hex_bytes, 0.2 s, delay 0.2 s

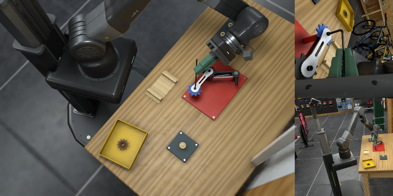R 78 987 456, -77 37 -52, -46 -89 4, 3. Camera 1109, -9 94 34, 100 9 0

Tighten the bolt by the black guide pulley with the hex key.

7DE8617D48AE8DA778FF3
